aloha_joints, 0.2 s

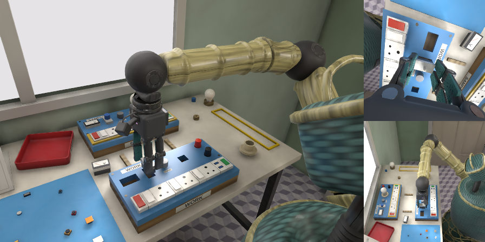R joints 129 6 97 105 -50 -90 -4, 406 233 93, 1 0 -100, 96 27 0, 44. Torso joints 224. Camera -81 334 509, 80 -30 -52, -32 -94 5
[2.249, 0.109, 1.698, 1.835, -0.873, -1.573, -0.074, 0.39, 0.224]

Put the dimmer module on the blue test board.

[2.246, 0.109, 1.699, 1.836, -0.876, -1.574, -0.072, 0.31, 0.223]
